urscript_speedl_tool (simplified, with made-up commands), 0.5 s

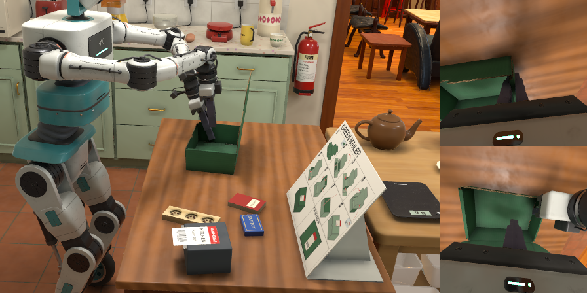R 7 688 1723, 14 98 12, 11 -14 98, 0. L 4 783 1827, 38 93 -4, 12 0 99, 8. Base. Camera 1614, 2 41 91, 100 -5 0

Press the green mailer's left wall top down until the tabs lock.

right: speedl(in_tool([-0.047, 0.170, 0.076, -0.31, 0.06, 0.00]), a=5)
right: rq_move(255)
left: speedl(in_tool([0.000, 0.000, 0.000, 0.00, 0.00, 0.00]), a=5)
left: rq_move(247)
set_base([0.000, 0.000, 0.000])
